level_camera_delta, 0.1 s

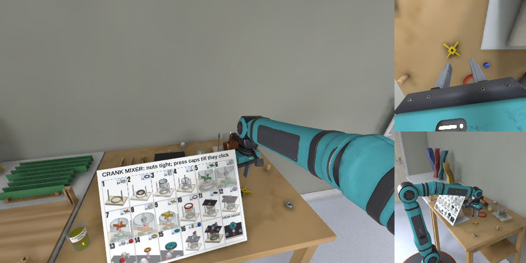R 178 506 562, -6 100 0, -88 -5 -47, 42. Base. Camera 1393, 0 47 88, 100 1 0

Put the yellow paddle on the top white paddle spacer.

R524535492500512494500 B500500500
